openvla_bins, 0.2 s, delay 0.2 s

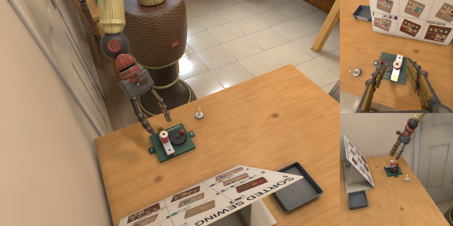R -39 32 726, 44 83 35, -77 55 -33, 60. Camera 714, -9 -60 -79

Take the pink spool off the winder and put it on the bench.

133 138 133 128 128 127 82
